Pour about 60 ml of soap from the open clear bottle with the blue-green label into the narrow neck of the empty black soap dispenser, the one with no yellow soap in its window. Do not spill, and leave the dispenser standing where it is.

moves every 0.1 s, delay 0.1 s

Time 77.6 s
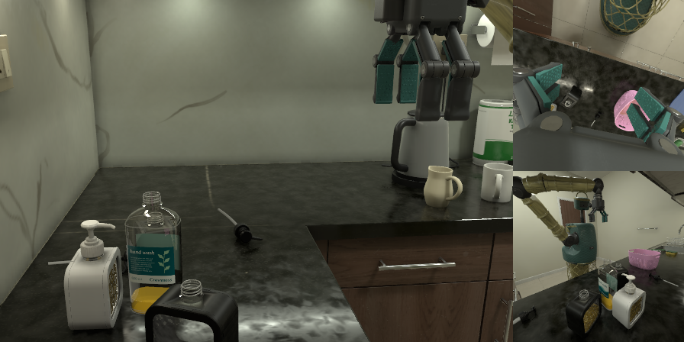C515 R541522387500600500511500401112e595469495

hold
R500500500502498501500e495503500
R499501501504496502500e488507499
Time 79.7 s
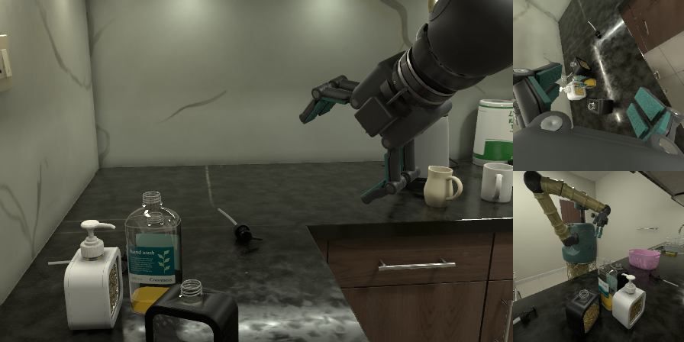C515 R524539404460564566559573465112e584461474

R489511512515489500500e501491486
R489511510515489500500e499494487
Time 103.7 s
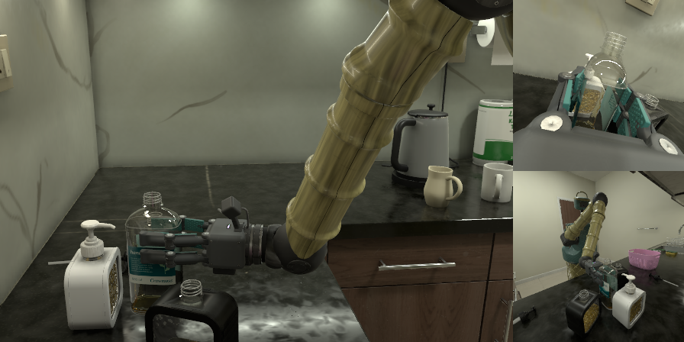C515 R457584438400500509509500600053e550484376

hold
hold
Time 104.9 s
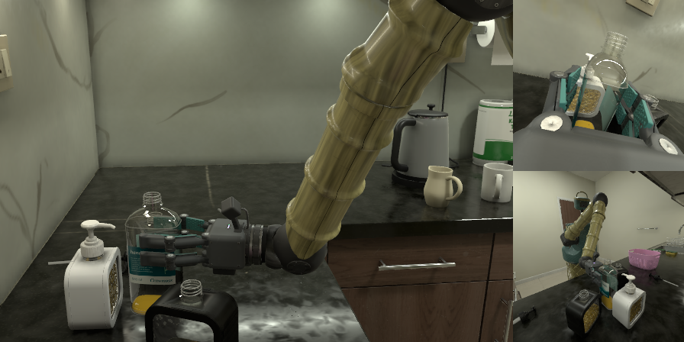C515 R457584438400500509509500600079e550484376

hold
hold
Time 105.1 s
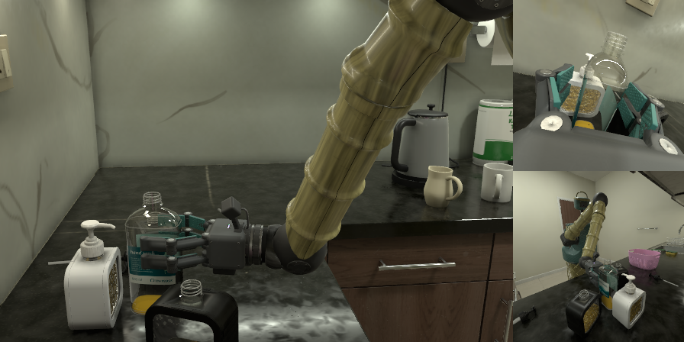C515 R457584439400500509509500600086e550484376

R502500499
R510500499
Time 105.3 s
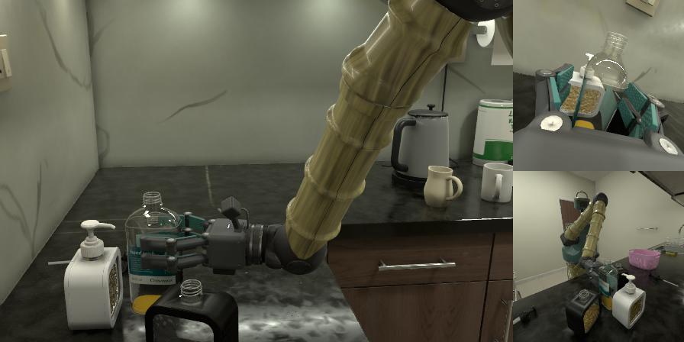C515 R457584438400500509509500600086e550484376

R521499498500500500526e506494497
R533496496e510490496
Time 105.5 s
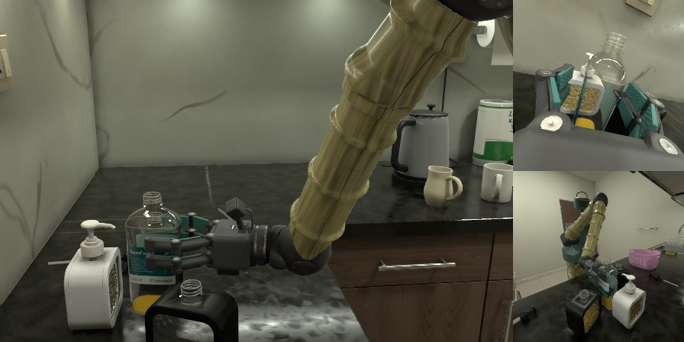C515 R460584438400500509509500600086e550484375

R540494496e513479509
R543491496e515473517
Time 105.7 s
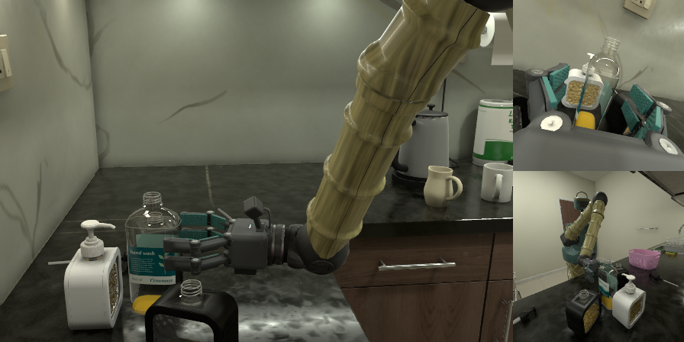C515 R468583437400500509509499600107e552482375

R541489497499500500500e516477509
R532489496e514484499
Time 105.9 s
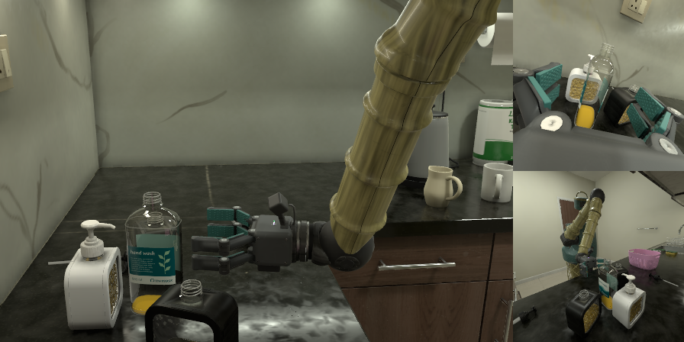C515 R477581437400500509509500600112e555476378

R521491496e510490497
R510495498e505495499
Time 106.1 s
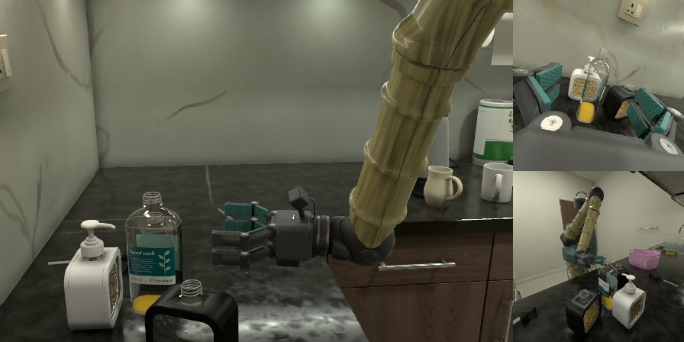C515 R483579436400500509509500600112e559473378

hold
hold
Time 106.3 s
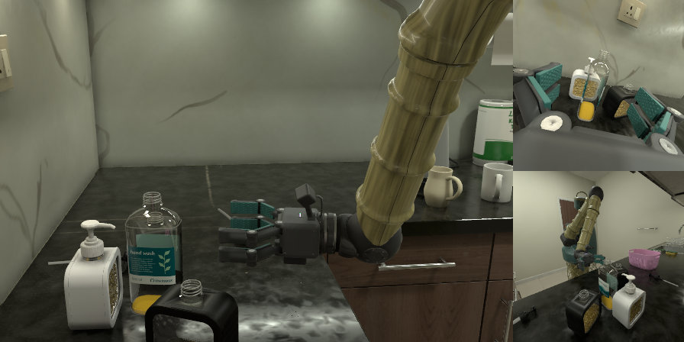C515 R485578436400500509509500600112e560471378

hold
hold
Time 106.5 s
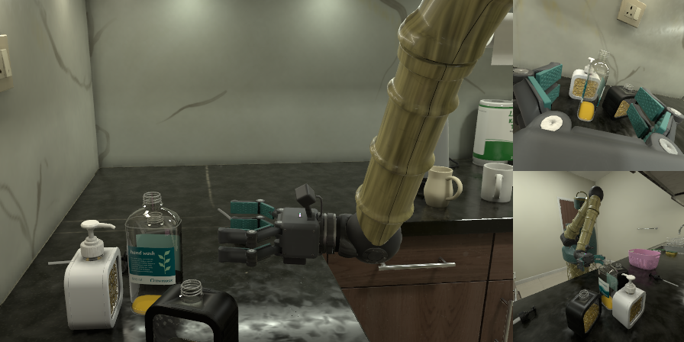C515 R485578436400500509509500600112e560471378

hold
hold
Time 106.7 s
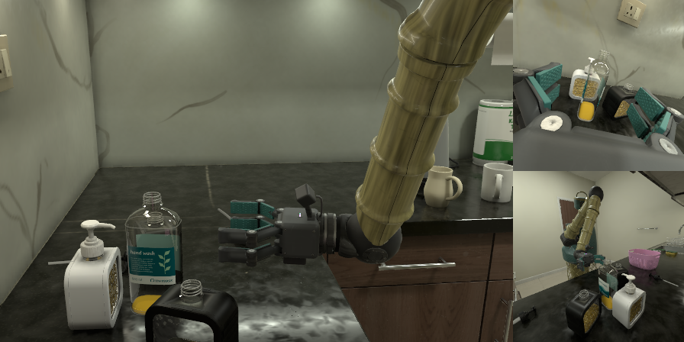C515 R485578436400500509509500600112e560471378

hold
hold
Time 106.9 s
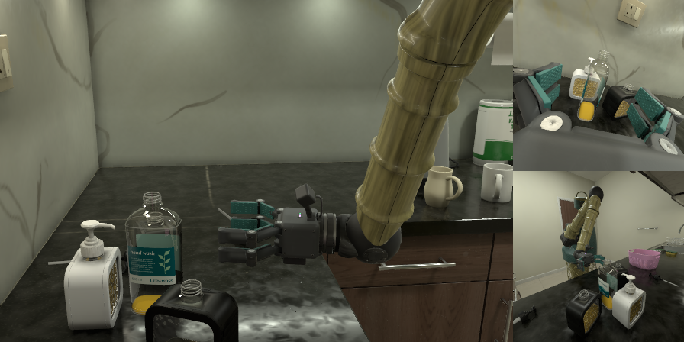C515 R485578436400500509509500600112e560471378

hold
hold
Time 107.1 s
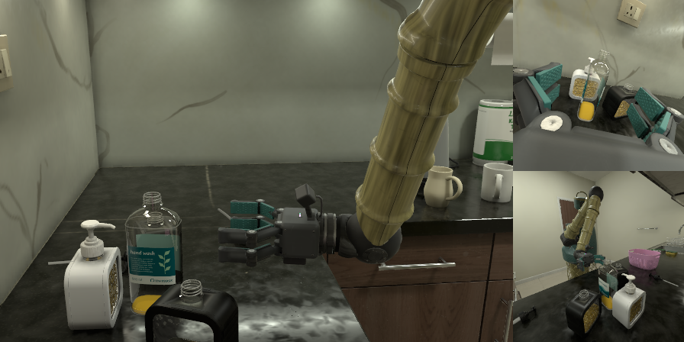C515 R485578436400500509509500600112e560471378

hold
hold
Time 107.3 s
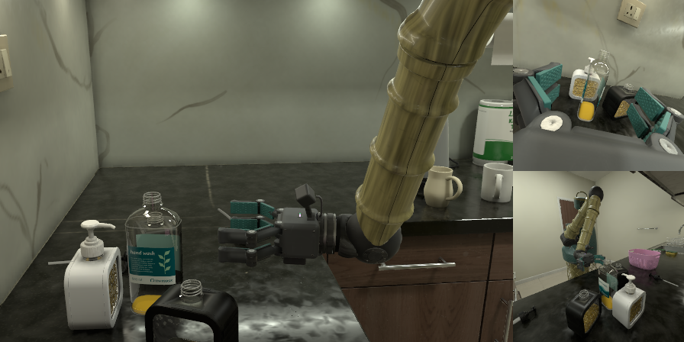C515 R485578436400500509509500600112e560471378

hold
hold
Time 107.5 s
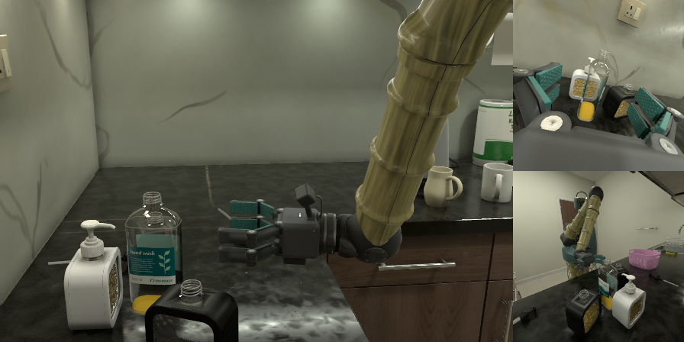C515 R485578436400500509509500600112e560471378

hold
hold
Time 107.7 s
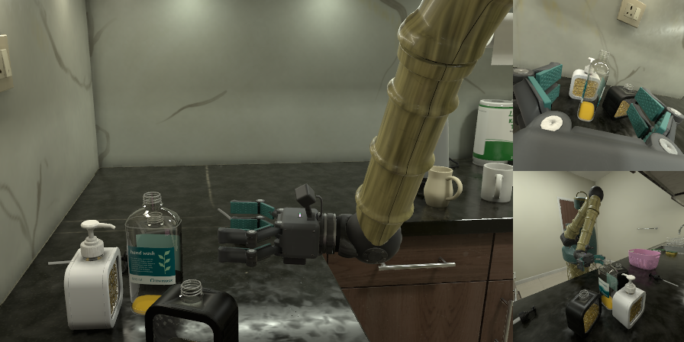C515 R485578436400500509509500600112e560471378

done
